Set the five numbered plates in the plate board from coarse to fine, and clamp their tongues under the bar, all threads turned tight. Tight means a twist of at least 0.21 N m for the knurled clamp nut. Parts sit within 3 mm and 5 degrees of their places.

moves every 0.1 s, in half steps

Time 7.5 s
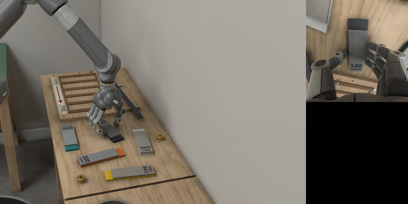C529 R459723604499600500418499443057t500458676i530539678m500539678r470539678e387591623

R500514500
hold
hold
hold
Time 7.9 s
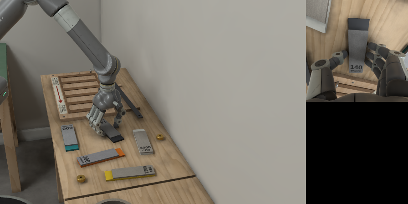C529 R459725604500600500418500443057t500459676i530539678m500539678r470539678e387591623

hold
Ri500500501m500500501
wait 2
Rt500505500i500495500m500495500r500496500
hold
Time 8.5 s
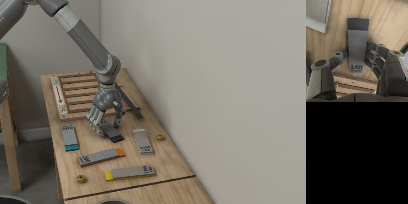C529 R459724604499600500417499444054t500460676i530537678m500538678r470537678e387591623

Ri500495500m500495500r500496501
Rt500505500i500495500m500495500r500496500
Rt500505500i500495500m500495500r500495500
Rt500505500i500495500m500495500r500495500
Rt500501500i500499500m500499500r500499500
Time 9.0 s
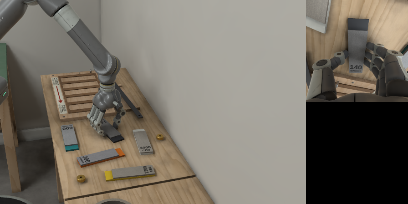C529 R459724604500600500417500444047t500463676i530533678m500533678r470533678e387591623

Rt500511497i500495499m500495499r500495499
Rt500522493i500489497m500489497r500490497
Rt500530490i500485496m500485496r500485496
R500496500i500485496m500485496
R498480501i500484496m500484496r500485496
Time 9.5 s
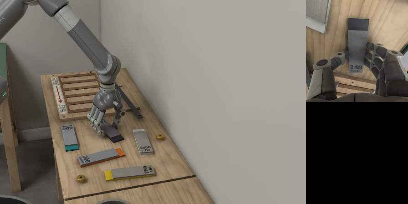C529 R459724604499600500417499444044t500465675i530532678m500532678r470533678e387591623

R496454509501496496500
R489430520500490490500
R478422540502484482500
R466430566505478468500
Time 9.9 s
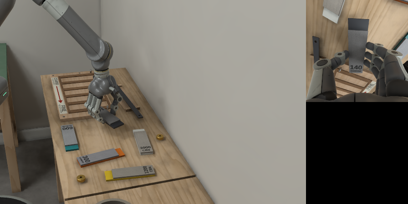C529 R457712609507600501422506438044t500465675i530532678m500532678r470532678e376582622

R456446584508476459500
R451466589508474457500
R456482584507474461500
R467490564506480473500
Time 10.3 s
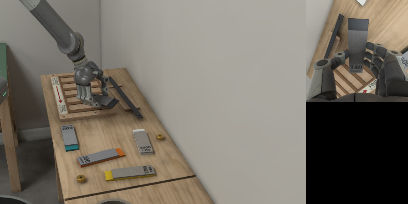C529 R448704628537592511442532425044t500465675i530532678m500532678r470532678e354569614

R475494546504486484500
R481496537505488489500
R483498537504486491500
R484498535502486490500
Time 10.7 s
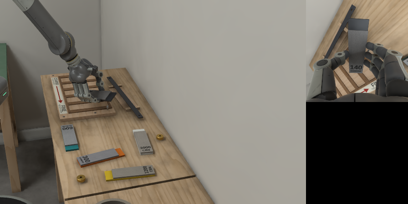C529 R443703639546587519455540420044t500465675i530532678m500532678r470533678e351567608

R476496550500482490500
R463496578499472494500
R454496600497466495500
R450496608495462497500
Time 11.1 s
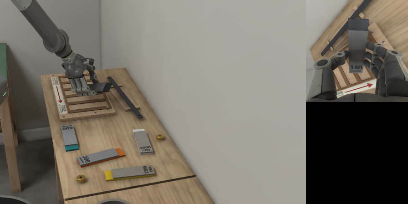C529 R436703654546585526473541413044t500465675i530532678m500532678r470533678e351566608

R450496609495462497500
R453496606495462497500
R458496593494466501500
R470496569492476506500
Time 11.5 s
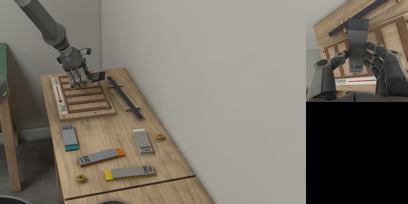C529 R425703679537587533501535406044t500465675i530532678m500532678r470533678e348568617

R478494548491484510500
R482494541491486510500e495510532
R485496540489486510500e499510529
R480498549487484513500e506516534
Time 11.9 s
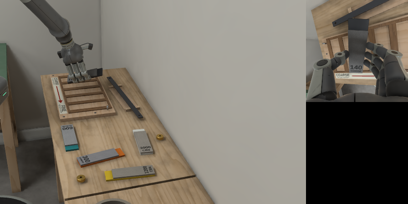C529 R420703689526592529509528404044t500465675i530532678m500532678r470533678e346570625

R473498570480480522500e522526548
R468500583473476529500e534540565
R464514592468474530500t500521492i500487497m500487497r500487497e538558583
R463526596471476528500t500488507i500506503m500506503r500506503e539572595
